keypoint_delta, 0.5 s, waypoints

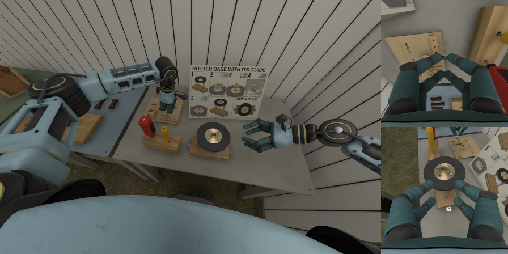R 216 422 233, -77 57 29, 35 0 94, 35, tips 18 -26 130, 19 26 131, -19 25 131, -19 -25 131. L -112 491 427, -11 99 3, -26 0 -97, 8, tips 18 13 130, 19 -12 130, -19 -7 130, -19 7 130. Base. Head 10 57. Camera 650, 0 84 54, 100 0 0

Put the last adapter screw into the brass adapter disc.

R500500500502500504499500496t500500500i500500500m500499500r500500500 L608454428500500506501500496t500499500i500501500m500503499r500496499 E499500
